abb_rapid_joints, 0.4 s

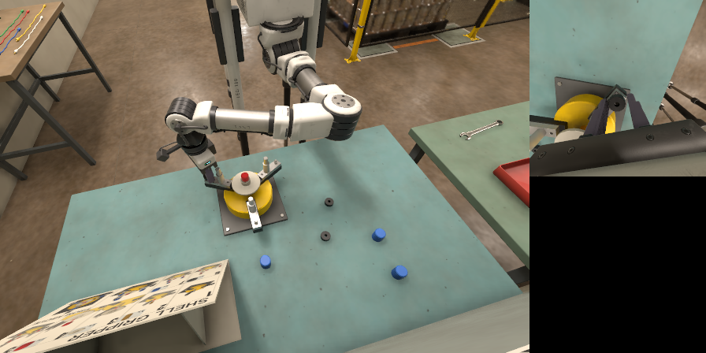R joints -11 92 83 118 85 96 139, 529 -317 106, 0 1 -100, -92 -40 -1, 34. Torso joints 638. Base. Camera 998 -224 679, -58 10 -81, 24 97 -5
MoveAbsJ [-11.1,91.9,83.1,117.8,85.2,95.6,139.2], vmax, fine, tool0;
g_MoveTo 33.7;
Set_torso [637.5];
Set_base [0.0,0.0,0.0];

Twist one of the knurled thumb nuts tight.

MoveAbsJ [-11.3,94.5,84.7,117.7,83.7,93.1,82.8], vmax, fine, tool0;
Set_base [-0.1,-0.1,0.0];
